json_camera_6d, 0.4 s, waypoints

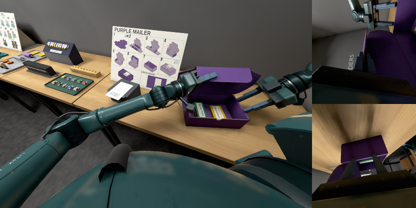R 365 2 431, -65 48 58, -6 74 -67, 49. L 206 -99 384, 93 -35 8, 2 28 96, 9. Base. Head -16 48. Camera 399, 0 -68 -74
{"right": {"position": [0.365, 0.002, 0.431], "rotation": [0.756, 0.473, 0.452, -0.058, 0.737, -0.674], "gripper": 0.049}, "left": {"position": [0.206, -0.099, 0.384], "rotation": [0.361, 0.894, -0.264, 0.021, 0.275, 0.961], "gripper": 0.009}, "base": [0.000, 0.000, 0.000], "head": [-0.286, 0.831]}

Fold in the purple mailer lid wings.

{"right": {"position": [0.365, 0.012, 0.442], "rotation": [0.770, 0.465, 0.436, -0.057, 0.732, -0.679], "gripper": 0.050}, "left": {"position": [0.208, -0.100, 0.389], "rotation": [0.365, 0.891, -0.271, 0.013, 0.287, 0.958], "gripper": 0.030}, "base": [0.000, 0.000, 0.000], "head": [-0.285, 0.830]}
